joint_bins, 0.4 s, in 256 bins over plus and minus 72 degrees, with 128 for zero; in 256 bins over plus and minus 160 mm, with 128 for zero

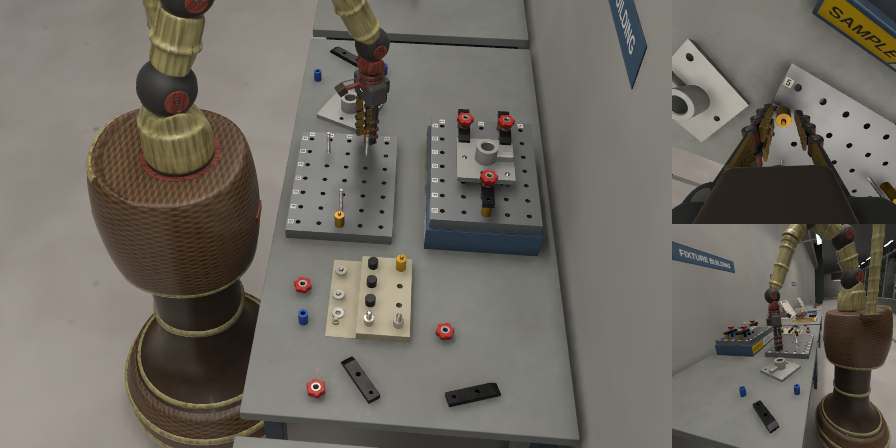R joints -32 20 37 98 0 26 2, 456 271 64, -1 0 -100, 50 -87 0, 34. Torso joints 269. Base. Camera 494 -1280 1427, -5 67 -74, 100 8 0

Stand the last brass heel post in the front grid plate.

128 121 125 131 128 135 128 66 128 128 128 128
